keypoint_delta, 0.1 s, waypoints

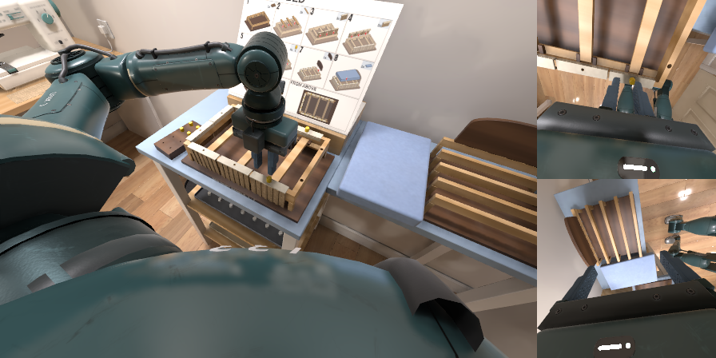R 490 111 234, 0 100 0, -52 0 -86, 110. L -8 337 306, 0 100 0, 86 0 -52, 24. Base. Head 31 52. Camera 461, 0 78 62, 100 0 0

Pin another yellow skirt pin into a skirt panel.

R499500499501499503501502502 L448498543499500500498500499 B500500500 E499499
